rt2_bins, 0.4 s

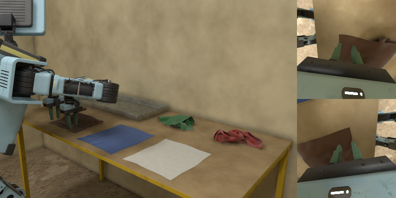R 357 -101 836, 1 0 -100, -100 0 -1, 30. L 360 78 836, 0 0 -100, 100 1 0, 31. Base. Camera -471 -1357 1366, 73 63 -26, 65 -76 1

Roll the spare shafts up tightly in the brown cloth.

0 160 136 143 128 128 128 96 158 124 143 128 128 128 98 128 128 128
